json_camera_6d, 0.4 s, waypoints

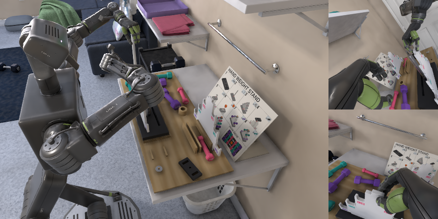R -129 -147 1182, -1 42 91, 96 -25 12, 5, tips 16 35 124, 24 55 125, 7 55 125, -10 43 56, -22 42 51. L -168 -372 1330, 33 89 33, -61 -7 79, 42, tips 15 -18 124, 24 -75 125, 6 -75 125, -10 -40 66, -21 -39 60. Base. Camera 953, -1 -75 -66
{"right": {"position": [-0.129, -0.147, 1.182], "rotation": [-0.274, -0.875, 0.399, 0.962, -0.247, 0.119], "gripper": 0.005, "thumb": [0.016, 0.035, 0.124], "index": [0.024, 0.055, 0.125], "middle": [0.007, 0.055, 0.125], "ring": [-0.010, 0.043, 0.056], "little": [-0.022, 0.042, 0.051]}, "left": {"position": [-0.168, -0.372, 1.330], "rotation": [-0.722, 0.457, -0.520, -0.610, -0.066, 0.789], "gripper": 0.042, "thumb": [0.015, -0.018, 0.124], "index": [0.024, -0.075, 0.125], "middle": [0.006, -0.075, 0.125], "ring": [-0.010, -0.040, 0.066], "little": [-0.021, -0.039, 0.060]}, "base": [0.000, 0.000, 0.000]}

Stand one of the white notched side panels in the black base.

{"right": {"position": [-0.125, -0.137, 1.182], "rotation": [-0.274, -0.876, 0.397, 0.962, -0.247, 0.118], "gripper": 0.000, "thumb": [0.018, 0.051, 0.119], "index": [0.022, 0.047, 0.123], "middle": [0.006, 0.048, 0.121], "ring": [-0.010, 0.043, 0.055], "little": [-0.021, 0.041, 0.051]}, "left": {"position": [-0.168, -0.372, 1.330], "rotation": [-0.722, 0.457, -0.520, -0.611, -0.066, 0.789], "gripper": 0.042, "thumb": [0.015, -0.018, 0.124], "index": [0.024, -0.075, 0.125], "middle": [0.006, -0.075, 0.125], "ring": [-0.010, -0.040, 0.066], "little": [-0.022, -0.040, 0.059]}, "base": [0.000, 0.000, 0.000]}
